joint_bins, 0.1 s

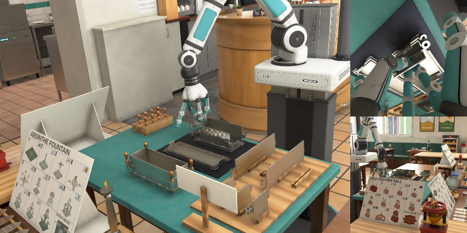R joints 37 27 121 9 38 -128, 404 -232 933, -3 14 -99, 12 98 13, 0, tips 0 -8 146, 89 -29 145, 6 5 148, -6 6 146, -100 -33 140. Torso joints 745. Base. Camera 1520 599 1497, -70 -61 -37, -62 78 -9

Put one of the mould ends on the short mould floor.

128 130 128 128 126 127 0 128 128 128 128 128 128 128 128 128 128 128 128 128 128 128 128 128 128 128
